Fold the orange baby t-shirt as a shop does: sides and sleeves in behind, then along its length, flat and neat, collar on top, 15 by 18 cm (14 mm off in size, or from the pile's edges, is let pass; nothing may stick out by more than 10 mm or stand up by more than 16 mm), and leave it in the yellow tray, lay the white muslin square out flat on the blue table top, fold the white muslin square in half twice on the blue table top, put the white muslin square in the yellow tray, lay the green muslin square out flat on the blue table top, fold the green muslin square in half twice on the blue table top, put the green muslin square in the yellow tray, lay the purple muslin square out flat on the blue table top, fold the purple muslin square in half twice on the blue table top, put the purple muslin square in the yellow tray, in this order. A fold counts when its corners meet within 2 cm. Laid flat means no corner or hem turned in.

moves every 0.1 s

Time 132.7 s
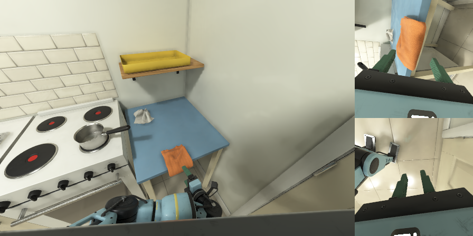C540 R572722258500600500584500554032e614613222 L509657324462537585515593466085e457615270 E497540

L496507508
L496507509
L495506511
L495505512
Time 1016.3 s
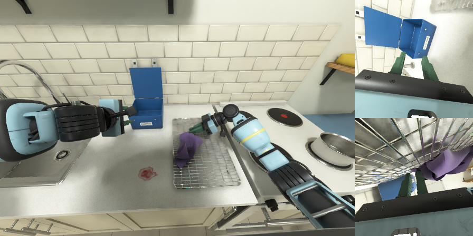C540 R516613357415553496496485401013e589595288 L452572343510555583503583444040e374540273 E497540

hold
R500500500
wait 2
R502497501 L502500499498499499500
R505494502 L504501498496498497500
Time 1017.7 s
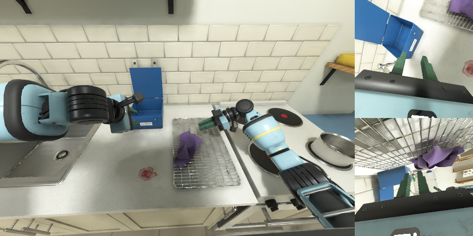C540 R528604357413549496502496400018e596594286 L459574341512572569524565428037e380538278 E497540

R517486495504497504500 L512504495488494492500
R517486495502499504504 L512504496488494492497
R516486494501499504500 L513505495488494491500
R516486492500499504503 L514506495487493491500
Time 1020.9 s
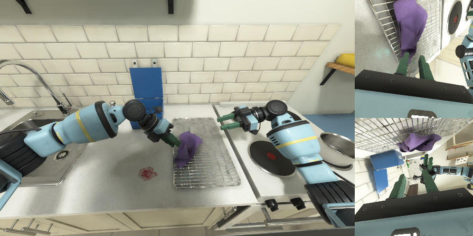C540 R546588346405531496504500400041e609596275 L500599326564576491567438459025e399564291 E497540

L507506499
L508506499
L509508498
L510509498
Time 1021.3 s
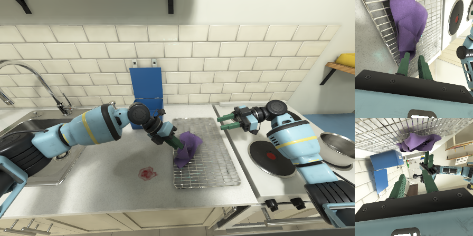C540 R546588345405531496504500400041e609596275 L503602326564576491567438459022e401565292 E497540

L510510498
L510510499
L509510499e506501503
L508509499
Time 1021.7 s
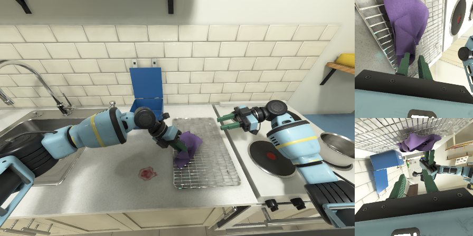C540 R546588345405531496504500400041e609596275 L507606325564576491567438459022e404567293 E497540

L505507499
L504505499
L503503500
hold
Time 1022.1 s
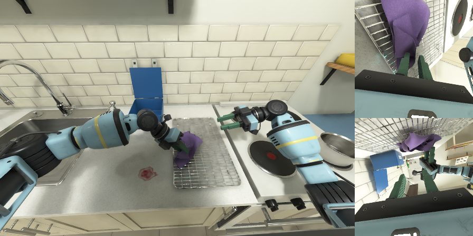C540 R546588345405531496504500400041e609596275 L509608325564576491567438459022e406568293 E497540

hold
hold
L499500500500500500494
hold
L500500499
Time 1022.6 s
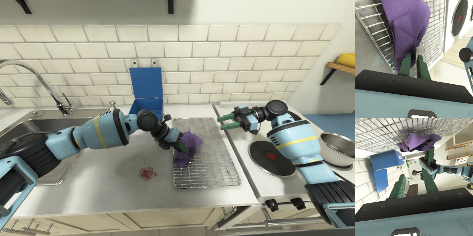C540 R546588345405531496504500400041e609596275 L509608325564576491567438459016e405568293 E497540

hold
L500500500500500500494
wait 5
L500500500500500500503
L500500500500500500503
L500500500500500500503
L500500500500500500503
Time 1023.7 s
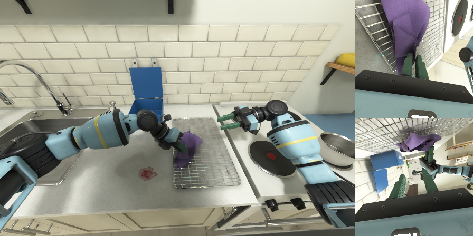C540 R546588345405531496504500400041e609596275 L509608325564576491567438459009e405568293 E497540

L500500500500500500503
L500500500500500500503
L500500500500500500494
hold
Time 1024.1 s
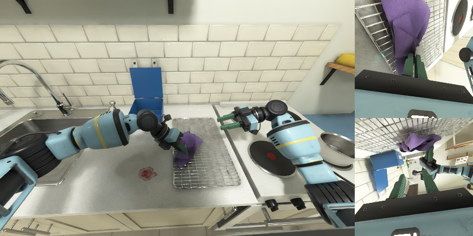C540 R546588345405531496504500400041e609596275 L509608325564576491567438459003e405568293 E497540

hold
hold
L500500500500500500495
hold
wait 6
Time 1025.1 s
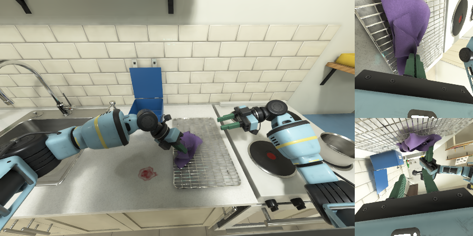C540 R546588345405531496504500400041e609596275 L509608325564576491567438459002e405568293 E497540

L500494501502501501500
L501488501503502502500
L501483502503502502500
L500483502504502503500
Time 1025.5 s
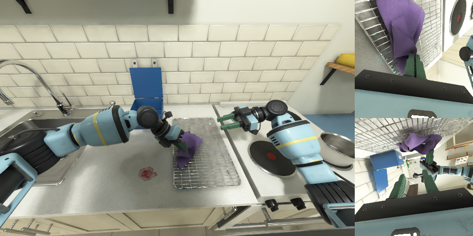C540 R546588345405531496504500400041e609596275 L509604325563578492567441456002e406565294 E497540

L500480503505503503500
L500479502505504504500
L500478503506504504500
L500477503507504505500
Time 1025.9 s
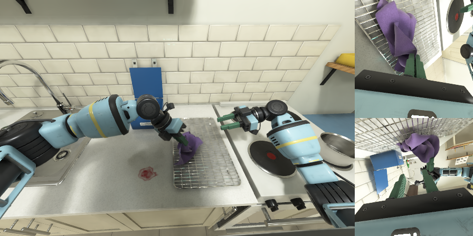C540 R546588345405531496504500400041e609596275 L509596326559581495568447449002e407558296 E497540

L499477503508504505500
L498477503508505506500e505476503
L498477504509505507500
L498476505510506507500
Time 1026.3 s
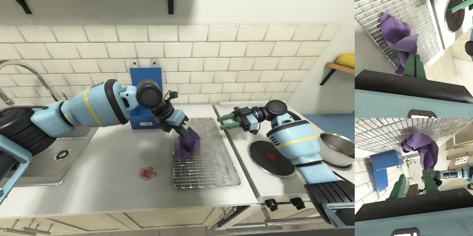C540 R546588346405531496504500400041e609596275 L508585328551586502568462438002e410549298 E497540

L498477504511506507500
L497476505512507508500
L497476505512507509500
L497476505512507509500
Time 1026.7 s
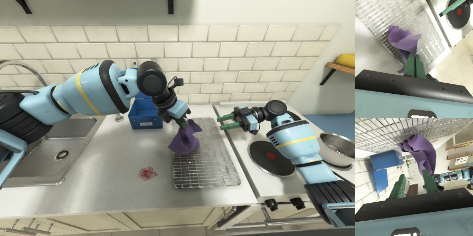C540 R546588346405531496505500400041e609596275 L507575330541590513565481426002e413540298 E497540

L497476505513508509500
L496477505514508509500
L496477506514508509500e504475497
L496477506514508509500
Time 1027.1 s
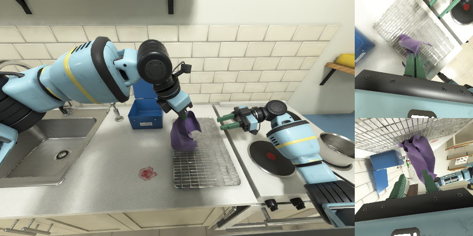C540 R546588345405531496505500400041e609596275 L505565332531591527557505418002e415530297 E497540

L496477505513508509500
L497477505513507509500
L497479505513507509500
L497480505513507509500
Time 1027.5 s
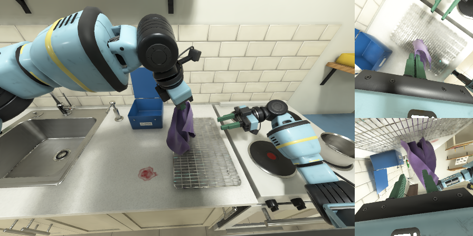C540 R546588345405531496504500400041e609596275 L504556333524589540547525415002e417521296 E497540

L497480505512507508500
L497480505512507508500
L497481505512507508500
L497482505511506507500
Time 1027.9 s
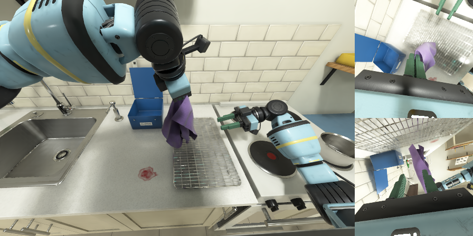C540 R546588345405531496504500400041e609596275 L503547336518582555532548418002e418515294 E497540

L497483504510506507500
L497484504510506507500e500487494
L497485504510506507500e498488494
L497487504509505506500e498491495
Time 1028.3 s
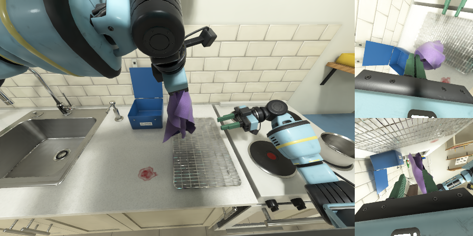C540 R546588345405531496504500400041e609596275 L502540337515575564520561423002e418510291 E497540

L498488503508505505500
L498489503508504505500
L498490503507504505500
L498491502507504504500
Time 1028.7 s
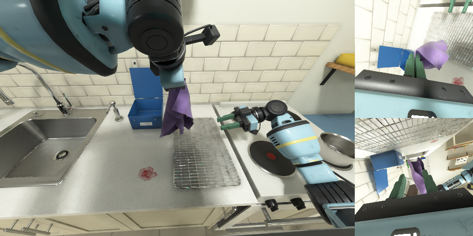C540 R546588345405531496504500400041e609596275 L500535339514568572509572431002e417508290 E497540

L499493502506503504500
L499494502505502503500
L499496501
L499498500501501501500
